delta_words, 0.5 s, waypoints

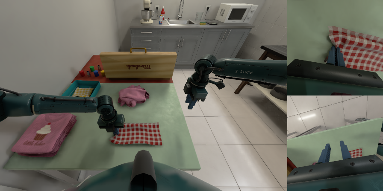R 223 402 370, -1 100 0, 0 0 -100, 30. L -142 531 291, 4 100 0, 100 -4 0, 3. Base. Head 0 43. Camera 1344, 0 68 73, 100 0 0

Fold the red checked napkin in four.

R right 0 L right 10 up 25 tipleft 2 open 1
